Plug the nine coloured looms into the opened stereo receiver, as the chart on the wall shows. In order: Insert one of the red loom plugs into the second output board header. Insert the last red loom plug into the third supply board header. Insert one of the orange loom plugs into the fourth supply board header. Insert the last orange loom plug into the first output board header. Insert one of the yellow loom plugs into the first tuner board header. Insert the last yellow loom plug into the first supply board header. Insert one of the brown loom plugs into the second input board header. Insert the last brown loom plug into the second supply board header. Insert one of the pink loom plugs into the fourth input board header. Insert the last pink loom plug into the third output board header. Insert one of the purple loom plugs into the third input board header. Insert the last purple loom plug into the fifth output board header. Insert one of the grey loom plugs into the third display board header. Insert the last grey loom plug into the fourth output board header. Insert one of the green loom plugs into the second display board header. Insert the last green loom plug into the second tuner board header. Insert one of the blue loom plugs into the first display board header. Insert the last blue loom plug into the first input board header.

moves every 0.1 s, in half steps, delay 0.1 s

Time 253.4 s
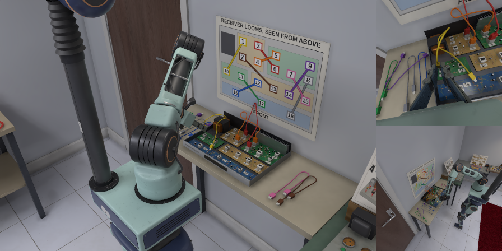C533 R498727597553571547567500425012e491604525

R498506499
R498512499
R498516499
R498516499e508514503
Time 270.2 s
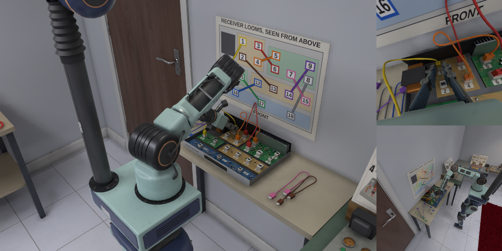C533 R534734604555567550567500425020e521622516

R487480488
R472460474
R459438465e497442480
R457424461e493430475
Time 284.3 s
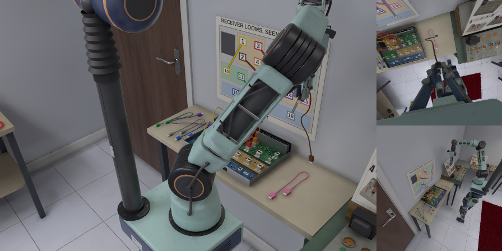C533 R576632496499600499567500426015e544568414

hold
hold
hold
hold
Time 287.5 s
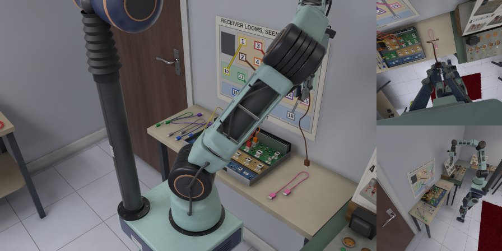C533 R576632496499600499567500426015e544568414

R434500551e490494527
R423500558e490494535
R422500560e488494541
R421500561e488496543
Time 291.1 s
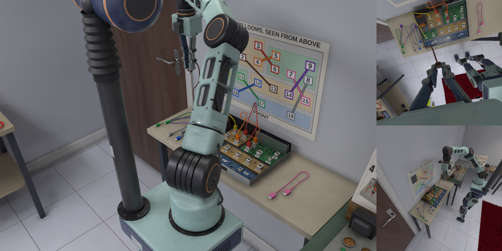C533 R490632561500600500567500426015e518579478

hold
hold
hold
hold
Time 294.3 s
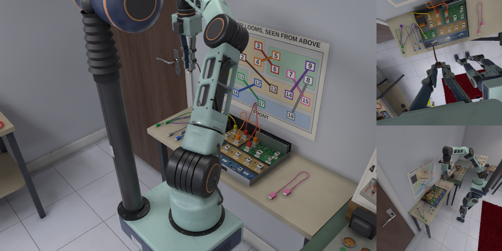C533 R490632561500600500567500426015e518579478

hold
hold
hold
hold
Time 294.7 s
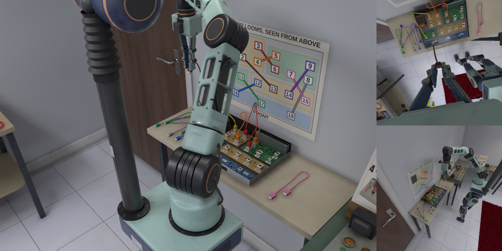C533 R490632561500600500567500426015e518579478

hold
hold
hold
hold
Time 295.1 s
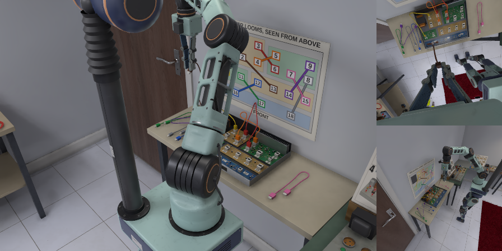C533 R490632561500600500567500426015e518579478

R499528502e512510504
R499560502
R499582504
R499594502
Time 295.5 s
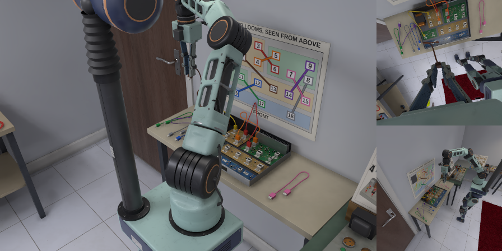C533 R490641561500600500567500426015e520581479

R499600502
R502598501
R513596499505500496500
R527594497510500490500e525508496
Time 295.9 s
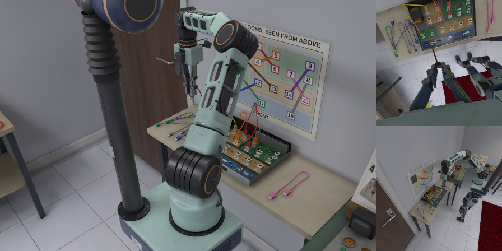C533 R490663561500600500567500426015e524585480

R545578496515500483500
R559570493521500478500
R566564494523500475500
R566558494524500473500
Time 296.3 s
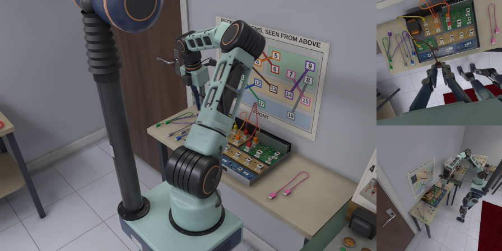C533 R500680560514598513567500426015e528584478

R568558495524500473500
R569560493524500473500
R571560494524500473500e485496504
R568558495524500473500e487508515
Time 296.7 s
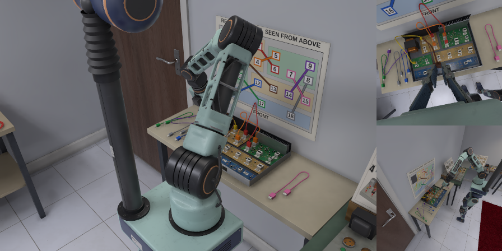C533 R515693559532590529567500426015e526580474

R568560495523500472500e488520526
R562562496522500474500e496534536
R551568498520500480500e505550544
R537572500516500485500e512560545
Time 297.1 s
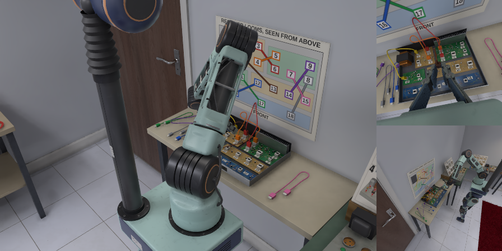C533 R528705558547578542567500426015e525584479

R522574501e511564543
R509570501504502495500e507560537
R503554500e507548527
R500540500
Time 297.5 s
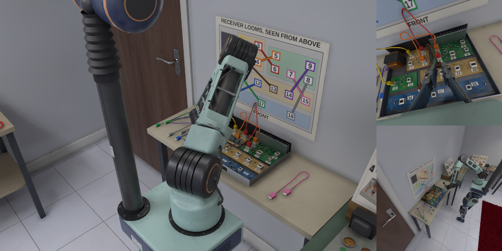C533 R533723557552571547567500425015e527597488

R500520500
hold
R502500501
hold
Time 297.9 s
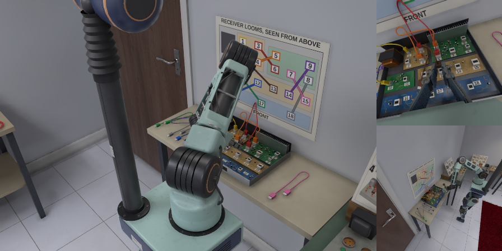C533 R533727557552571547567500425015e527602491

hold
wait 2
R497506498
R495514496
R496518495
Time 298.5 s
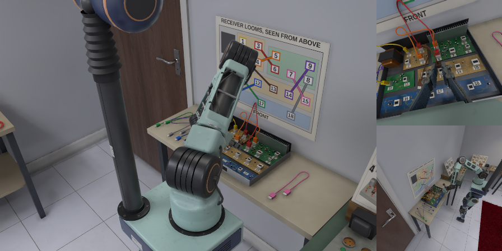C533 R533727557552571547567500425015e527602491

R498516496
R498512499
R499510502
R500510503
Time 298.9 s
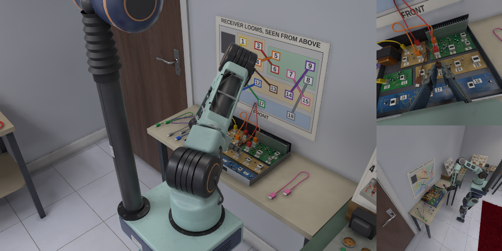C533 R533731557553571547567500425015e527605493

R502510501
R500512500
R500514500
R500514500499500502500
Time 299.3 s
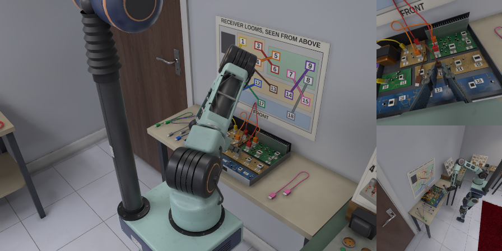C533 R533732557553571547567500425015e527606493

hold
hold
hold
R500514500
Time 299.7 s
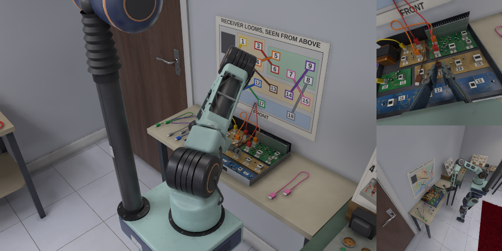C533 R533733557553570547567500425015e527607494

R500520500
R500524500
R500522500
R500520500
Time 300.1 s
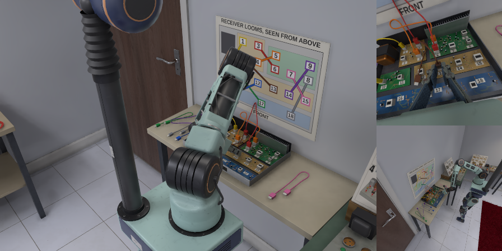C533 R533734557553570548566500425015e527608494

hold
hold
hold
R500522500
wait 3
R500510500
R500502500495498504510
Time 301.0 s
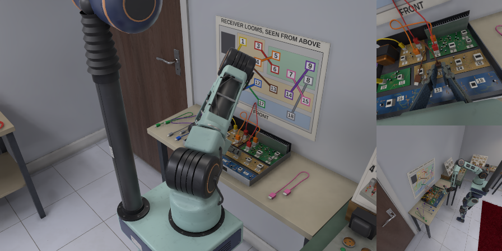C533 R533734557553570548566500425015e527609495

R500500500496498502507
hold
hold
R498494499
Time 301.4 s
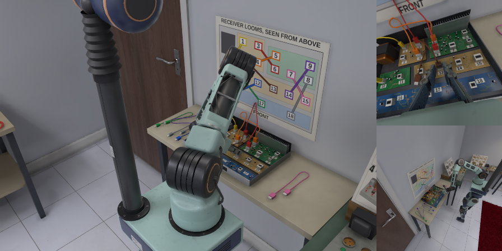C533 R533734557552571547567500426022e527607494

R490476490
R481456481
R479436482e492446474
R485420487e493434463
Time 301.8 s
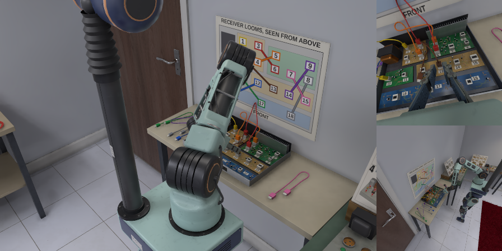C533 R530727554552571547567500426022e526602492

R493414493495502506500
R497416498489502512500
R497444500481500519500
R496478502478500524500
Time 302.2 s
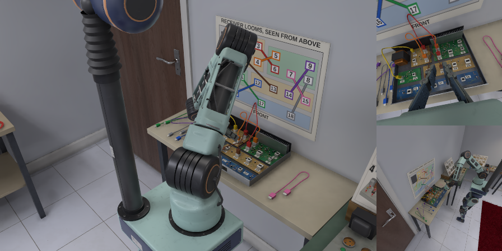C533 R528709553548577543567500426022e525586482

R495496504476502527500
R493500503476500527500
R494500501476500527500
R494500501477500528500
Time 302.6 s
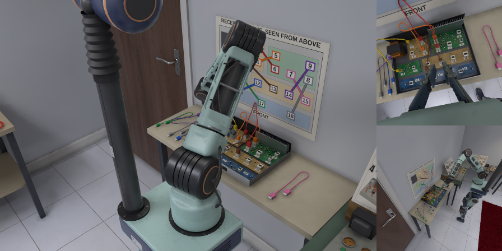C533 R527708554532591528567499425022e529583476

R493500503476500530500
R494500501476500527500
R493500500476500527500
R493500500477498528500
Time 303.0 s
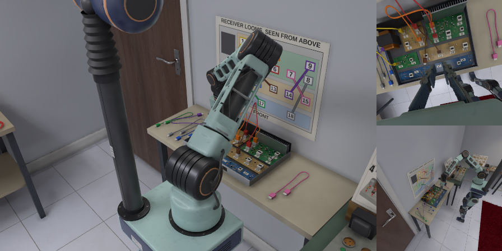C533 R526708554512599510566499425022e540590475

R494498501477500528500
R494500501478500526500
R494500501481500523500
R494500501484500518500
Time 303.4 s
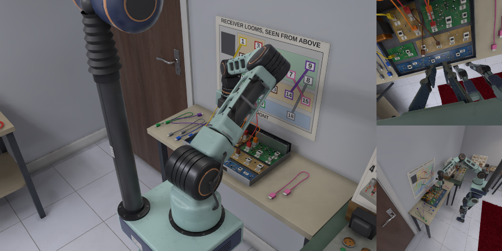C533 R524707554492599493567500426022e546602478

R497500500490500510500
hold
R498500499499500502500
hold
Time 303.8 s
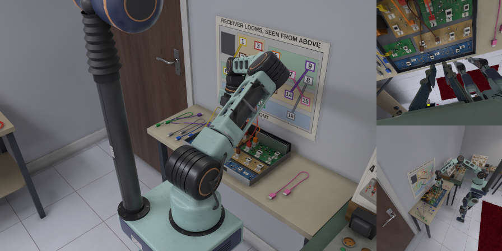C533 R524707554485598487567500425022e547608481

hold
R501506513501506506507
R500514524502512514500
R501522533504518522500
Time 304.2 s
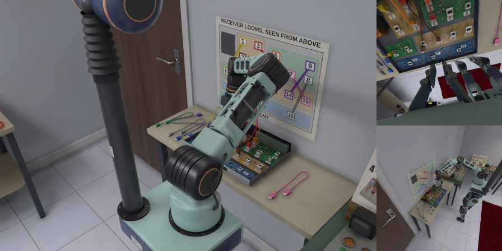C533 R524708556482598488564503424024e548609481

R500524537504522525500
R499524539506524526500
R499524539506524526500
R500522537505522524500
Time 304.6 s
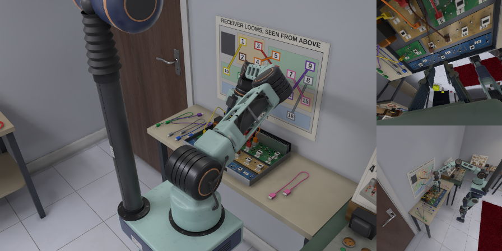C533 R523713564462592495550516415029e551620483

R500520534505518521500
R498516526504514518500
R500510517503510512500
R501506508
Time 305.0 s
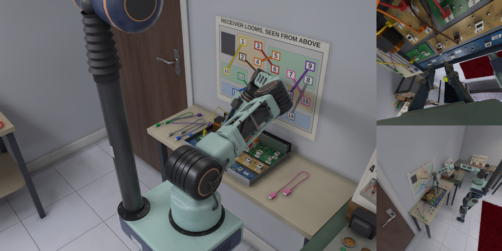C533 R523717570448586502536524410029e553631484

R499502504502502501500
hold
hold
hold
R498520499503498502500
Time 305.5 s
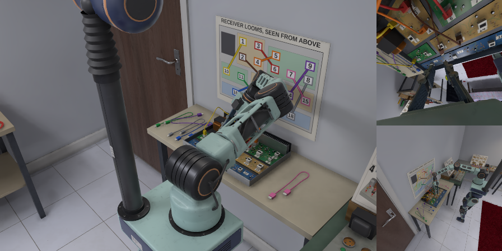C533 R523717571447585504534525409029e554633484

R497540500505494506500
R499552502505494506500
R498550503504496505500
R497542500
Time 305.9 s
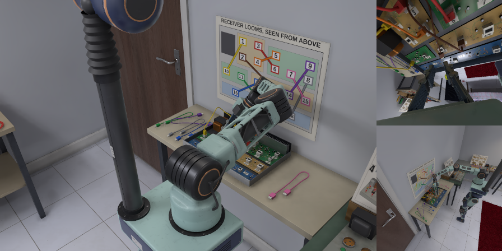C533 R523724571444583505536529411029e554639484

R500530500502500501500
hold
R500504500
hold
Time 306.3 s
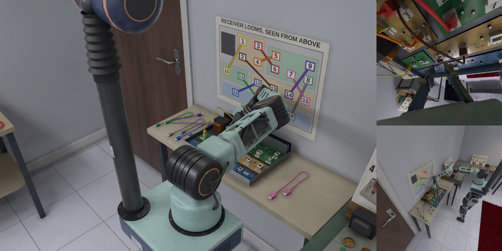C533 R523731571443582505536530412029e553644485

hold
hold
R503506500496500502500
R501512498492500504500
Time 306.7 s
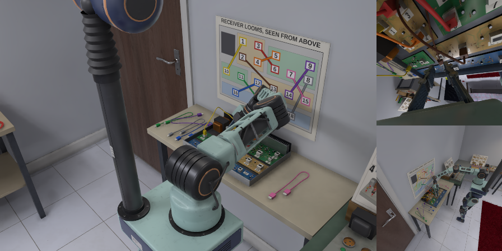C533 R523731571443582505536531412029e553644485

R498518499492500504500
R498516499
R501510498498500499500
hold
